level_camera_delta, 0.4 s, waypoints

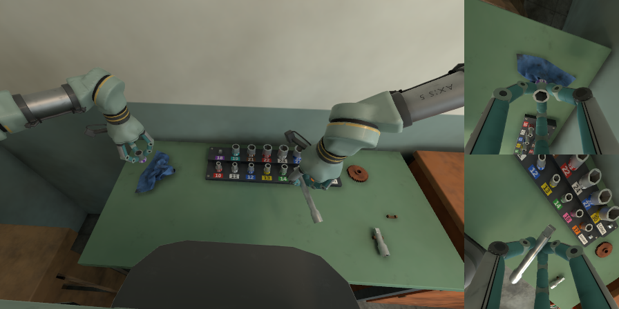R 194 480 302, -5 99 16, 96 0 29, 6, tips 0 -19 145, 4 6 142, -6 5 141. L -298 519 427, 0 100 0, -69 0 73, 19, tips 0 17 145, 15 -9 146, -16 -9 145. Base. Camera 645, 0 77 63, 100 0 0

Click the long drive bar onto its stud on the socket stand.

R566498568556496517533t500537473i466477461m533479465 L502499499500500500485t498477487i474515482m530519476 B500500500
